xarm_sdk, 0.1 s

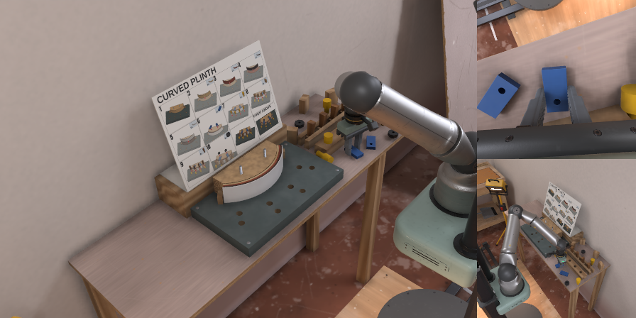R 422 -26 865, 0 0 -100, 22 98 0, 29. Base. Camera -337 1166 1958, 58 -52 -63, -71 -70 -7
arm.set_servo_cartesian([421.9, -26.2, 864.7, -180.0, 0.0, 167.5])
arm.set_gripper_position(222)
base.move(0.0, 0.0, 0.0)

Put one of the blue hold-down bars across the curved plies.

arm.set_servo_cartesian([423.7, -20.1, 885.7, -180.0, 0.0, 167.5])
arm.set_gripper_position(4)
base.move(0.0, 0.2, 0.0)
